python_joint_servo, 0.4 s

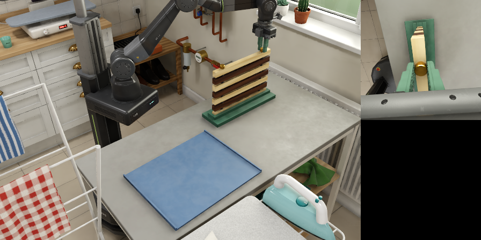R joints -45 55 34 0 91 153, 593 438 295, 0 0 -100, 95 -32 0, 22. Torso joints 509. Base. Camera 1261 -1156 1146, -48 64 -60, 82 57 -4
arm.servo_j([-0.782, 0.954, 0.587, -0.001, 1.597, 2.677])
arm.gripper.move(0.022)
torso.move(0.509)
base.move(0.000, 0.000, 0.000)

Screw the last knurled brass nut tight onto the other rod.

arm.servo_j([-0.782, 0.958, 0.579, 0.000, 1.606, 2.911])
arm.gripper.move(0.000)
